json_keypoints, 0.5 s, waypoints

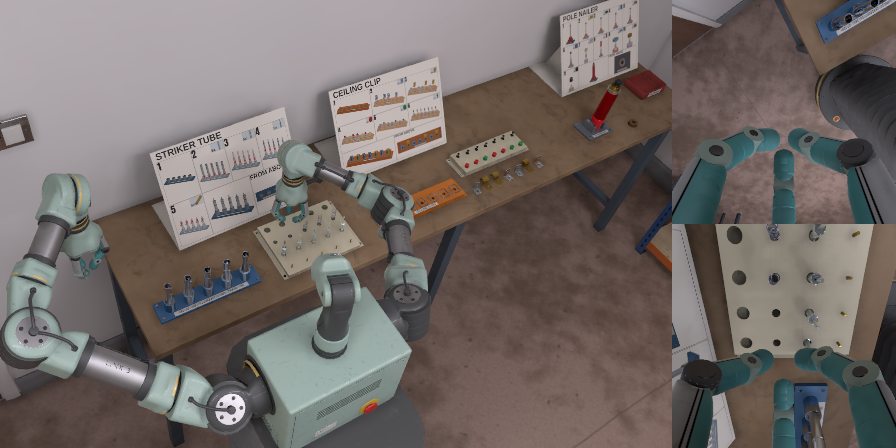R 573 -241 138, 0 0 -100, -87 50 0, 22, tips 0 -19 147, 17 9 147, -16 9 147. L 471 332 389, 0 0 -100, 0 -100 0, 9, tips 0 13 147, 11 -6 146, -11 -6 147. Base. Camera -476 455 1687, 48 -40 -78, -52 -85 11
{"right": {"points": [572.8, -241.2, 257.9, 590.9, -251.1, 137.9, 554.6, -230.2, 138.0], "thumb": [0.0, -18.9, 146.7], "index": [16.8, 9.2, 147.0], "middle": [-16.4, 9.1, 146.5]}, "left": {"points": [471.5, 331.5, 508.6, 471.4, 316.8, 388.6, 471.4, 346.3, 388.6], "thumb": [0.0, 12.8, 146.8], "index": [11.1, -6.5, 146.4], "middle": [-10.9, -6.4, 146.5]}, "base": [0.0, 0.0, 0.000]}

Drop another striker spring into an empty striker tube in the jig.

{"right": {"points": [582.3, -311.1, 202.9, 600.6, -321.5, 82.9, 564.3, -300.6, 82.9], "thumb": [0.0, -19.0, 146.7], "index": [16.9, 9.3, 147.0], "middle": [-16.4, 9.2, 146.5]}, "left": {"points": [471.5, 331.7, 508.4, 471.5, 316.8, 388.4, 471.5, 346.7, 388.4], "thumb": [0.0, 12.9, 146.5], "index": [11.3, -6.7, 146.6], "middle": [-11.1, -6.6, 146.7]}, "base": [0.1, 0.3, -0.001]}
